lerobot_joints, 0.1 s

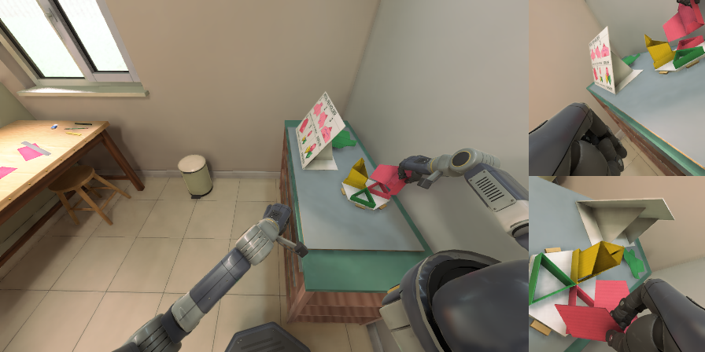R joints 90 80 -87 62 93 -47 -51, 463 -668 175, 10 -34 -93, 98 18 3, 0, tips 15 40 123, 23 51 125, 6 52 125, -10 43 56, -22 42 51. L joints -10 23 -50 96 -5 -59 33, 425 -172 114, 22 -26 -94, -77 54 -33, 0, tips 21 -44 80, 17 -48 125, 6 -43 75, -10 -40 66, -22 -39 59. Torso joints 589. Base. Camera 112 -22 674, 70 -17 -70, -23 -97 0
{"right_j1.pos": 90.3, "right_j2.pos": 80.1, "right_j3.pos": -86.6, "right_j4.pos": 62.2, "right_j5.pos": 93.3, "right_j6.pos": -46.6, "right_j7.pos": -51.1, "right_grip.pos": 0, "right_thumb_x.pos": 15.0, "right_thumb_y.pos": 39.9, "right_thumb_z.pos": 123.5, "right_index_x.pos": 23.3, "right_index_y.pos": 51.0, "right_index_z.pos": 125.5, "right_middle_x.pos": 5.7, "right_middle_y.pos": 51.9, "right_middle_z.pos": 124.5, "right_ring_x.pos": -10.0, "right_ring_y.pos": 42.8, "right_ring_z.pos": 56.0, "right_little_x.pos": -22.0, "right_little_y.pos": 41.9, "right_little_z.pos": 50.5, "left_j1.pos": -9.8, "left_j2.pos": 22.7, "left_j3.pos": -49.9, "left_j4.pos": 96.4, "left_j5.pos": -5.1, "left_j6.pos": -58.5, "left_j7.pos": 32.7, "left_grip.pos": 0, "left_thumb_x.pos": 21.2, "left_thumb_y.pos": -44.1, "left_thumb_z.pos": 80.2, "left_index_x.pos": 17.4, "left_index_y.pos": -48.0, "left_index_z.pos": 124.6, "left_middle_x.pos": 5.9, "left_middle_y.pos": -43.4, "left_middle_z.pos": 74.5, "left_ring_x.pos": -10.2, "left_ring_y.pos": -40.5, "left_ring_z.pos": 65.9, "left_little_x.pos": -22.5, "left_little_y.pos": -39.2, "left_little_z.pos": 59.2, "t1.pos": 588.9, "forward.pos": 0.0, "left.pos": 0.0, "turn_left.pos": 0.0}

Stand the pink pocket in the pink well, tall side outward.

{"right_j1.pos": 90.2, "right_j2.pos": 78.0, "right_j3.pos": -86.9, "right_j4.pos": 61.7, "right_j5.pos": 92.2, "right_j6.pos": -45.2, "right_j7.pos": -52.0, "right_grip.pos": 0, "right_thumb_x.pos": 17.2, "right_thumb_y.pos": 55.1, "right_thumb_z.pos": 117.5, "right_index_x.pos": 21.5, "right_index_y.pos": 42.9, "right_index_z.pos": 121.9, "right_middle_x.pos": 5.3, "right_middle_y.pos": 45.2, "right_middle_z.pos": 121.1, "right_ring_x.pos": -10.2, "right_ring_y.pos": 43.0, "right_ring_z.pos": 55.9, "right_little_x.pos": -21.5, "right_little_y.pos": 41.5, "right_little_z.pos": 50.8, "left_j1.pos": -9.7, "left_j2.pos": 22.6, "left_j3.pos": -49.9, "left_j4.pos": 96.5, "left_j5.pos": -5.1, "left_j6.pos": -58.5, "left_j7.pos": 32.6, "left_grip.pos": 0, "left_thumb_x.pos": 21.1, "left_thumb_y.pos": -44.2, "left_thumb_z.pos": 80.2, "left_index_x.pos": 17.4, "left_index_y.pos": -48.3, "left_index_z.pos": 125.0, "left_middle_x.pos": 5.7, "left_middle_y.pos": -43.8, "left_middle_z.pos": 74.4, "left_ring_x.pos": -10.2, "left_ring_y.pos": -40.5, "left_ring_z.pos": 65.8, "left_little_x.pos": -22.5, "left_little_y.pos": -39.2, "left_little_z.pos": 59.2, "t1.pos": 589.0, "forward.pos": 0.0, "left.pos": -0.1, "turn_left.pos": 0.0}
